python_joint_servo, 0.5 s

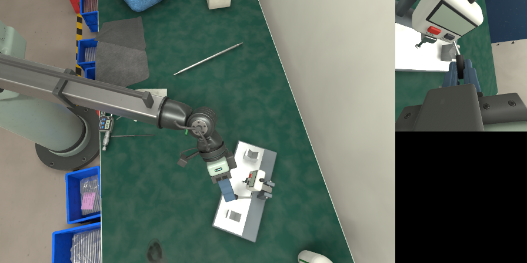R joints -64 91 221 238 -44 -60 -15, 636 906 134, 77 20 -61, 63 -7 77, 14. Camera 685 824 781, -35 4 -93, 17 99 -2
arm.servo_j([-1.119, 1.588, 0.221, 0.238, -0.773, -1.042, -0.261])
arm.gripper.move(0.014)

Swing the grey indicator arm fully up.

arm.servo_j([-1.130, 1.628, 0.246, 0.263, -0.781, -1.246, -0.602])
arm.gripper.move(0.000)
